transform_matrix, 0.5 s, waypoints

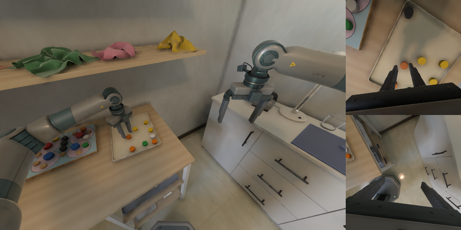R 515 -272 240, 0 0 -100, 0 -100 0, 128. L 595 286 46, 0 1 -100, 90 -44 0, 40. Base. Camera 141 1 585, 76 1 -65, 1 -100 0
right matrix: 1.000 0.000 -0.002 0.515 0.000 -1.000 0.000 -0.272 -0.002 0.000 -1.000 0.240; gripper: 0.128
left matrix: 0.443 0.896 -0.002 0.595 0.896 -0.443 0.005 0.286 0.004 -0.004 -1.000 0.046; gripper: 0.040
base: 0.000 0.000 0.000

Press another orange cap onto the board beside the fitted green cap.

right matrix: 1.000 0.000 -0.003 0.516 0.000 -1.000 -0.001 -0.271 -0.003 0.001 -1.000 0.240
left matrix: 0.459 0.888 -0.003 0.596 0.888 -0.459 0.001 0.283 0.000 -0.003 -1.000 0.044
